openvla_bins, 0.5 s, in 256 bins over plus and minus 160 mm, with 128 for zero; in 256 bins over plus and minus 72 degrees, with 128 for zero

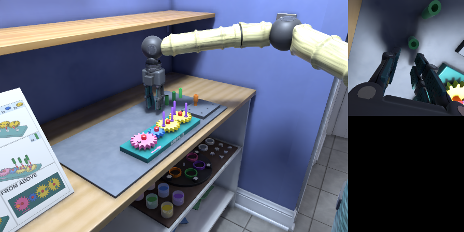R -81 -54 1071, 0 89 45, 91 19 -36, 32. Base. Camera 491, 0 -89 -45

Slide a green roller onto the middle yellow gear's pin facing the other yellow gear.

141 124 157 128 128 128 72 128 128 128
